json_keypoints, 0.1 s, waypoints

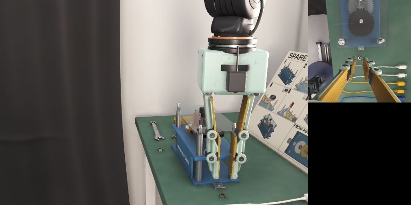R 440 -600 73, 0 1 -100, -18 -98 -1, 24. Base. Camera -143 -348 370, 95 -17 -25, -18 -98 0
{"arm": {"points": [440.2, -601.3, 193.3, 443.8, -578.5, 73.5, 435.6, -621.8, 73.1]}, "base": [0.0, 0.0, 0.000]}

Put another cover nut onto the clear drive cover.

{"arm": {"points": [438.4, -599.9, 179.3, 439.2, -578.0, 59.3, 438.3, -622.0, 59.3]}, "base": [0.7, 0.2, 0.000]}
